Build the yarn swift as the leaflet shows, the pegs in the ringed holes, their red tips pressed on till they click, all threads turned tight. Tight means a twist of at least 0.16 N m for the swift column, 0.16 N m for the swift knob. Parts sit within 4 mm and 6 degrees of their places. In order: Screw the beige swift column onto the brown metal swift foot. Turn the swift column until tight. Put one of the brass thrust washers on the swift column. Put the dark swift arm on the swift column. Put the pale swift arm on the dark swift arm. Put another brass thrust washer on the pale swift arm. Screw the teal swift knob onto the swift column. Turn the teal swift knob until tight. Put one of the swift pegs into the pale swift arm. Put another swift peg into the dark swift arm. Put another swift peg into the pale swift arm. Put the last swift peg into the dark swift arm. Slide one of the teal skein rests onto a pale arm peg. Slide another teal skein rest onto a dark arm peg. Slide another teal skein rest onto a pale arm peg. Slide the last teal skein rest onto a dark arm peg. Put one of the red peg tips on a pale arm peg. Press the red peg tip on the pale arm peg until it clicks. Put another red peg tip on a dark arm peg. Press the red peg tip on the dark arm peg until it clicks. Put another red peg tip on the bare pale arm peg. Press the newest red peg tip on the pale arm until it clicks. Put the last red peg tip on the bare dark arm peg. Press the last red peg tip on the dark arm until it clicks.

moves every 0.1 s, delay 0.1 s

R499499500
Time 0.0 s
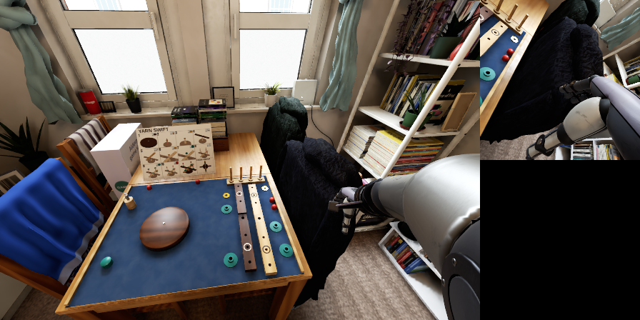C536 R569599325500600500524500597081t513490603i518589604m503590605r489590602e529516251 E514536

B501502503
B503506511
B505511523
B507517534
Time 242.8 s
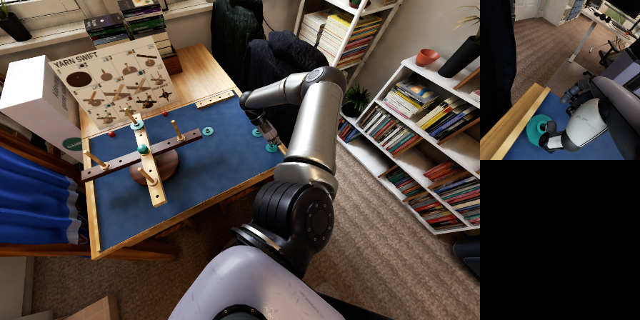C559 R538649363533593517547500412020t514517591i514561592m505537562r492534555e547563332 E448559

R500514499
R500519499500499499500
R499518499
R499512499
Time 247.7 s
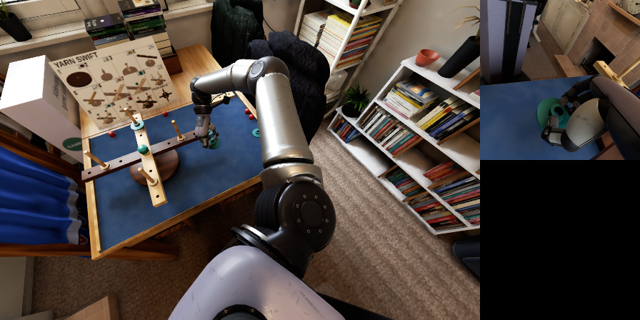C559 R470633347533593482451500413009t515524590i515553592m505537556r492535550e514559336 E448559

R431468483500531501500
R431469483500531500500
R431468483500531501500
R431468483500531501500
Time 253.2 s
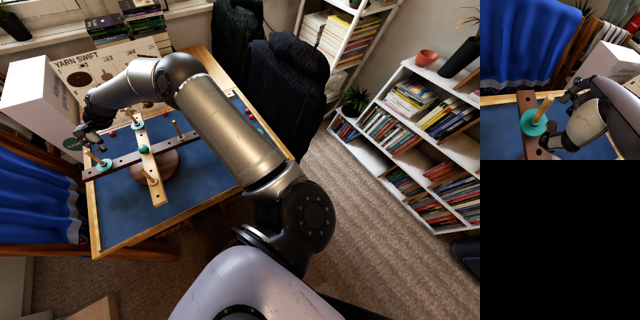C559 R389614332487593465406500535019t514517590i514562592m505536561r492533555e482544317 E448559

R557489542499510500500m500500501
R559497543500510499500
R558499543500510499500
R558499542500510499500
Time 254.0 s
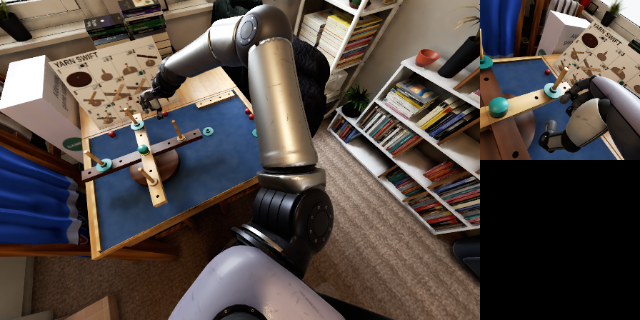C559 R434611366477592469420500560019t514517590i514562592m505536562r492533555e515537328 E448559

R558500543500510499500
R558503542500510500500
R556509541501510500500
R549525536501509499500
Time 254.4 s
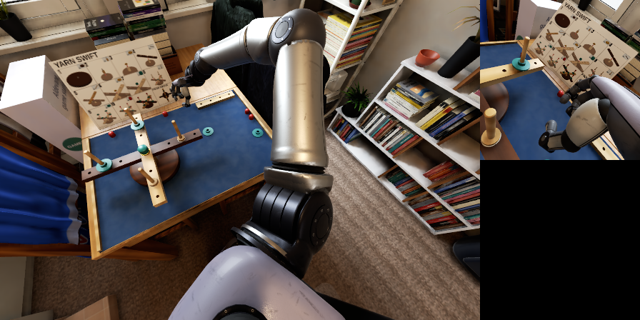C559 R452613380474592472427500568019t514517590i514562592m505536562r492533555e528540329 E448559

R539541529500507499500
R524558517
R511566508500502500500
R503569502
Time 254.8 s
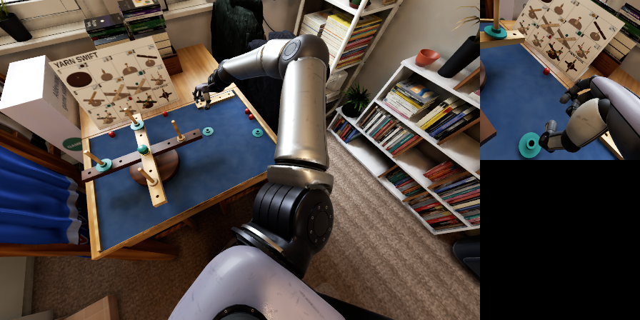C559 R462631388473592473431501573019t514517590i514562592m505536562r492533555e531553334 E448559

R501567499501501500500
R501558498
R500546498
R500528499
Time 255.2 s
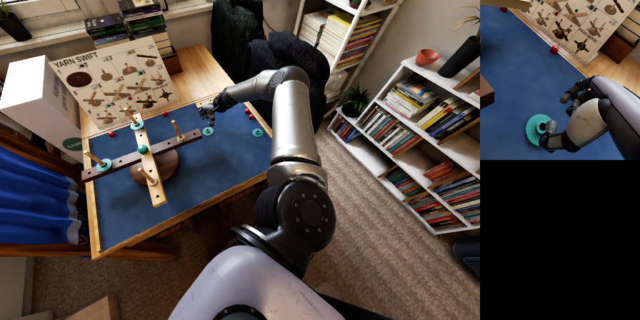C559 R463653388473593474432500573019t514517590i514562592m505536562r492533555e529569337 E448559

hold
hold
hold
hold
hold
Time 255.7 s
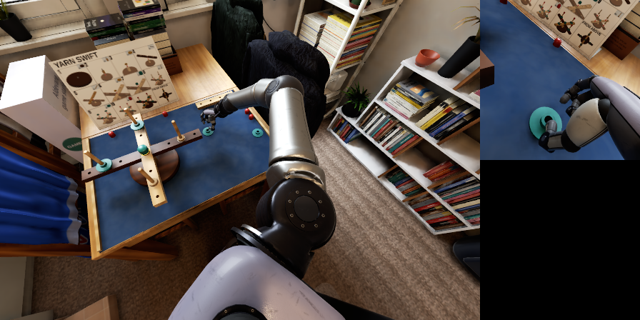C559 R462657388472593474432500573019t514517590i514562592m505536562r492533555e528572337 E448559

R499499499
hold
hold
R499498499
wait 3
R500509498
R500518498
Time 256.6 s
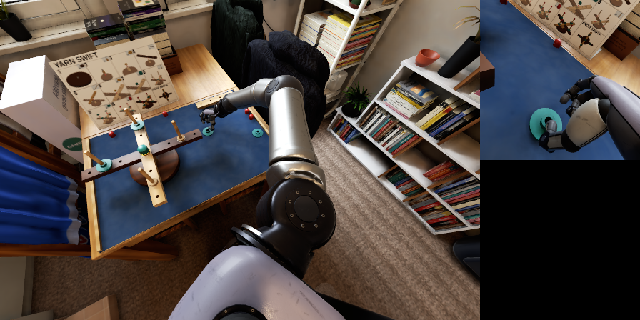C559 R462657388472593474432500573019t514517590i514562592m505536562r492533555e528572337 E448559

R500522498
R500518499
R500511499
hold
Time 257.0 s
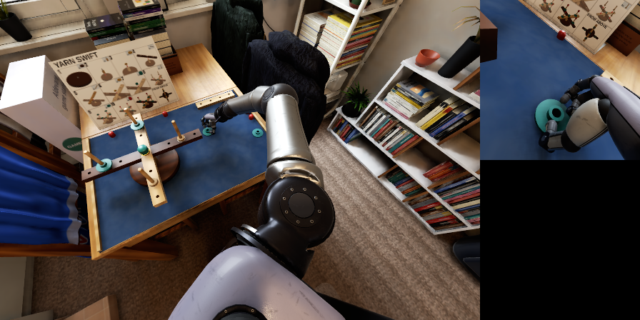C559 R462664388473593474432500573019t514517590i514562592m505536562r492533555e526578337 E448559

R500500499
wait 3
Rt500504500i500496500
Rt501505500i501495500
Ri501495500
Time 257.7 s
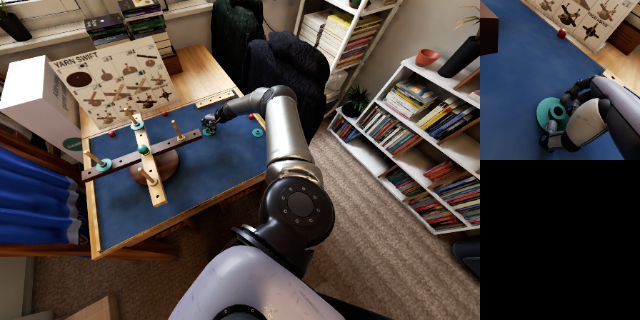C559 R462665388472593474432500573017t514519590i514560592m505536562r492533555e526578337 E448559

Rt500503500i500495500
Ri501495500
Ri501495500
Rt499498500i500499500
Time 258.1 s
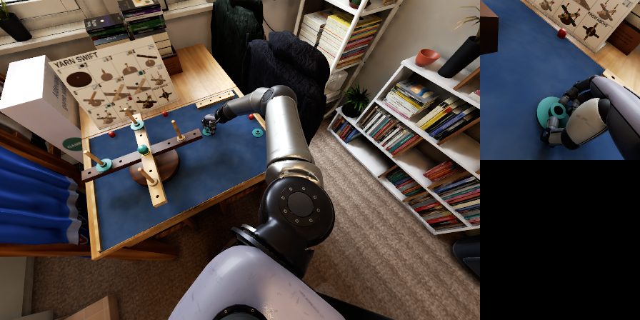C559 R462665388472593474432500573011t514522591i515555592m505536562r492533555e526578337 E448559

Rt500501499i500498498m500500498r500501499
Rm500500497r500500498
Rt501504499i501497499r500500497
Rm500500497
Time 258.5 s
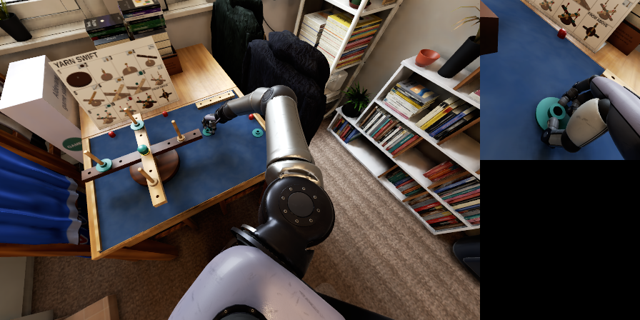C559 R462665388472593474432500573010t514522590i515553591m505537560r492534554e526578337 E448559

Ri500497500m500500497r500500498
Rr500501498
Rt500503499i500496499m500500498
R500497499
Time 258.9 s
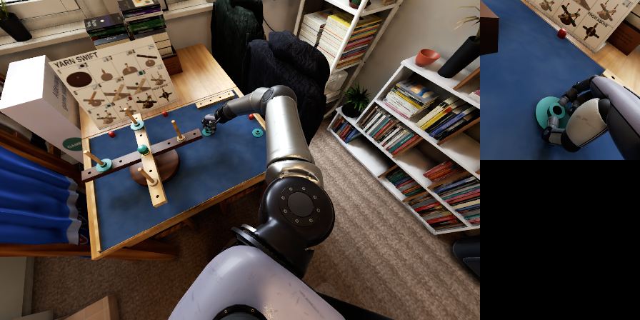C559 R462665388472593474432500573009t515524590i515553592m505537557r492534551e526578337 E448559

R500485499
R500469500
R500451499
R500438499
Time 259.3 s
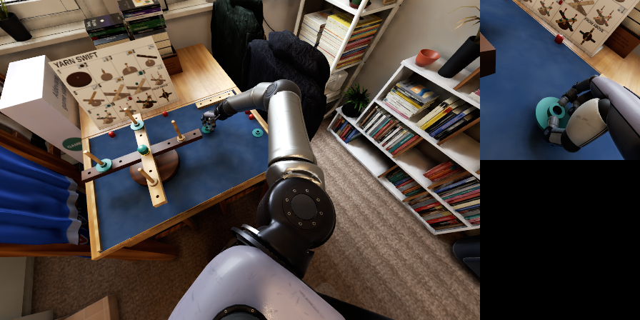C559 R462656388472593475432500573009t514524590i515553592m505537556r492535550e528571337 E448559

R500430499
R500426499
R500425497
R498426493499499500500
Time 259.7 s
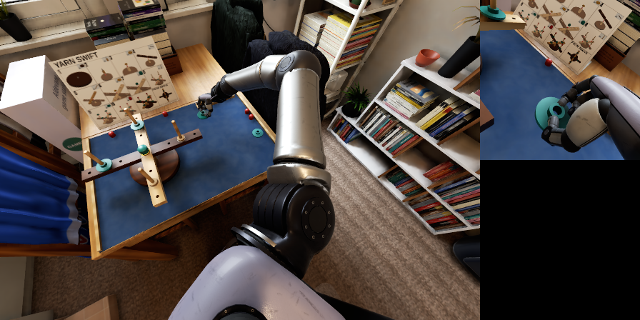C559 R462630388472593475432499573009t514524590i515553592m505537556r492535550e532552334 E448559

R491434478499497500500
R483446462500494499500
R476465446500492499500
R472481437500491499500
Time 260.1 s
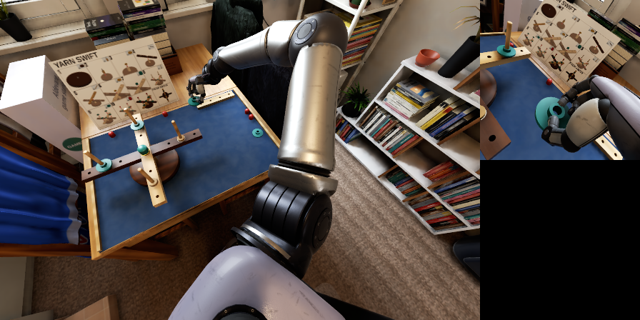C559 R457610376474593473428500569009t514524590i515553592m505537556r492535550e534536327 E448559

R469493432500490500500
R469497431500490500500
R469499431500489500500
R469499431499489500500
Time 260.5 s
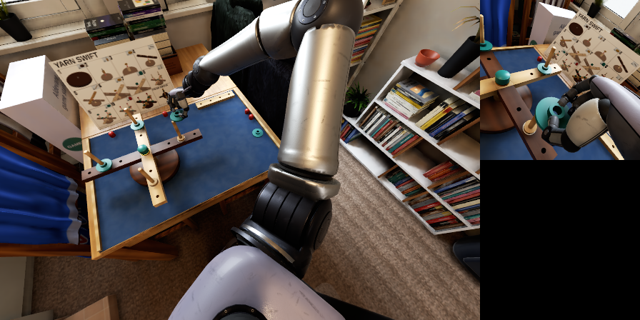C559 R445608349478593470419500558009t514524590i515553592m505537556r492535550e530528321 E448559

R468499431499490500500
R469499431500490500500
R469501432500490500500
R471503435500491500500
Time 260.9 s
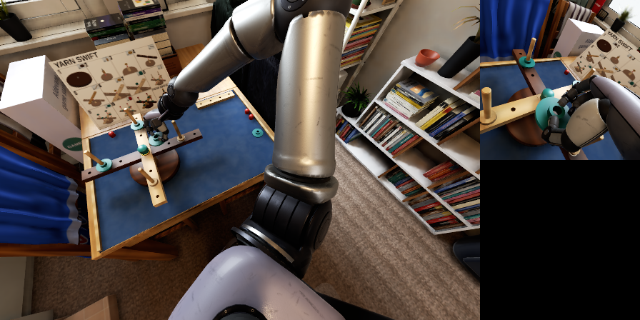C559 R435608327482593468413500549009t514524590i515553592m505537556r492535550e520522316 E448559

R476508446499492500500
R482512459499494500500
R490509476
R495504489
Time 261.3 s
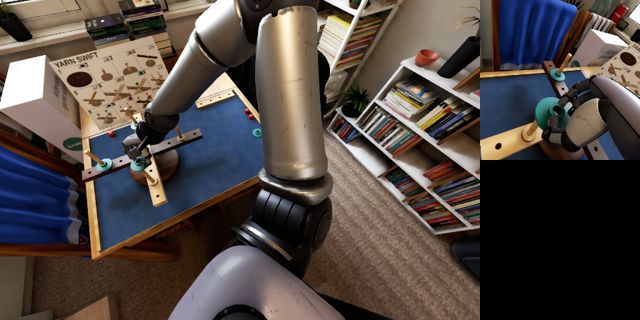C559 R428612311485593466409501542009t514524590i515553592m505537556r492535550e511521314 E448559

hold
hold
R500499499
hold
R500501499500500502500
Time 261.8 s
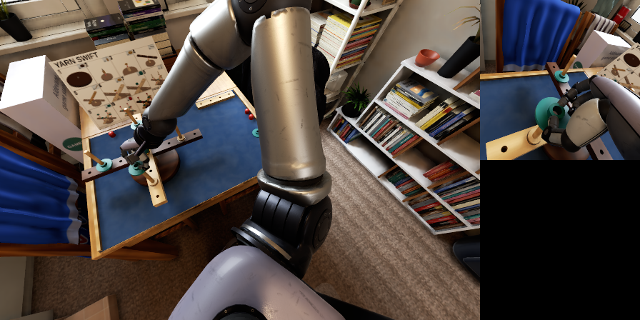C559 R428612310485593466409500542009t514524590i515553592m505537556r492535550e510521314 E448559

R500502499500500503500
R500506499500500503500
R500509499
R500515499
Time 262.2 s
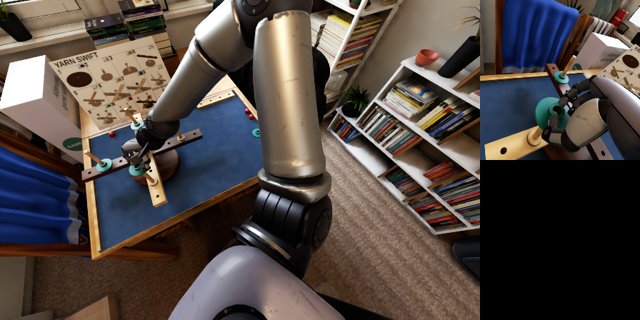C559 R428614310481592465409497542009t514524590i515553592m505537556r492535550e511523317 E448559

R500521499
R500528499
R500533499
R499536499
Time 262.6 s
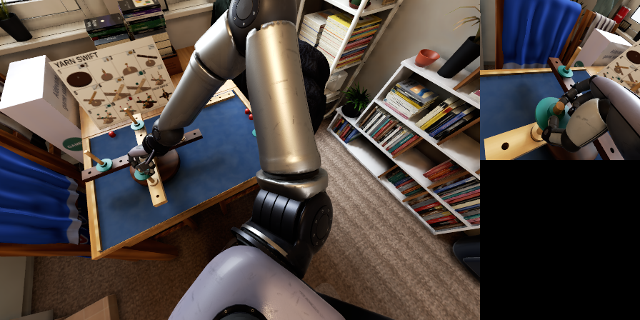C559 R428625310482592465409498542009t514524590i515553592m505537556r492535550e508530321 E448559

R499535499
R500530499
R500522499
R500512499
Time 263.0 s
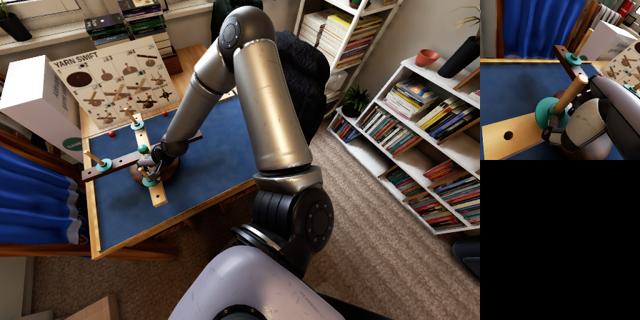C559 R428635310481592465409497542009t514524590i515553592m505537556r492535550e504538326 E448559

R500505499
hold
hold
R500499499t501502500i500497499r500500499
R500498499t500501500i500499500
